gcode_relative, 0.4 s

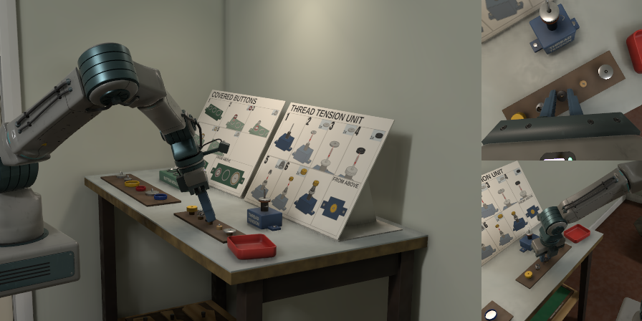R 490 -149 30, 29 -16 -94, -51 -86 -1, 21. Camera -390 -1490 469, 58 80 -19, 81 -59 0

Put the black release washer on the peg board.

G91 G1 X0.5 Y-0.2 Z1.6 A0.0 B0.0 C0.0 S36.2
